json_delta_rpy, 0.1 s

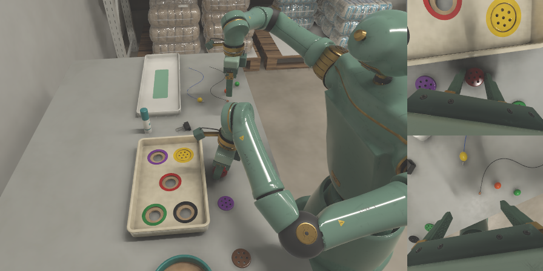R 466 -316 96, 0 0 -100, -34 -94 0, 110. L 567 -2 14, 19 -8 -98, -41 -91 0, 43. Camera 673 516 656, -9 -72 -69, -99 14 -2

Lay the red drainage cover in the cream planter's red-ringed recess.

{"left": {"position": {"x": 0.0, "y": 0.3, "z": 3.9}, "grip": 0.29}}
